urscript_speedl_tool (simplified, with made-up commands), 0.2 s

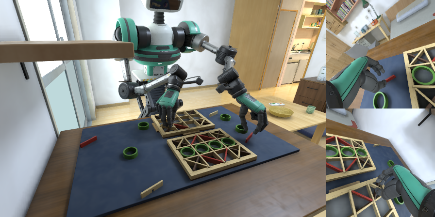R 27 324 592, 0 100 -8, -50 -7 -86, 13, tips 15 33 125, 24 61 126, 6 61 125, -10 41 63, -22 40 56. L 338 323 538, 8 99 -8, -71 12 69, 20, tips 15 -30 124, 24 -64 126, 7 -64 126, -10 -40 66, -22 -39 59. Base. Camera 384, 0 40 92, 100 1 0

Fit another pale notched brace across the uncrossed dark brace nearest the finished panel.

right: speedl(in_tool([-0.013, -0.025, -0.023, 0.30, -0.08, -0.14]), a=5)
right: rq_move(222)
right: set_thumb([0.000, 0.000, 0.000])
right: set_index([0.000, 0.000, 0.000])
right: set_middle([0.000, 0.000, 0.000])
right: set_ring([0.002, -0.004, 0.006])
right: set_little([-0.002, 0.001, 0.007])
left: speedl(in_tool([0.000, 0.000, 0.000, 0.00, 0.00, 0.00]), a=5)
left: rq_move(203)
left: set_thumb([0.000, 0.000, 0.000])
left: set_index([0.000, 0.000, 0.000])
left: set_middle([0.000, 0.000, 0.000])
left: set_ring([0.000, 0.000, 0.000])
left: set_little([0.000, 0.000, 0.000])
set_base([0.000, 0.000, 0.00])
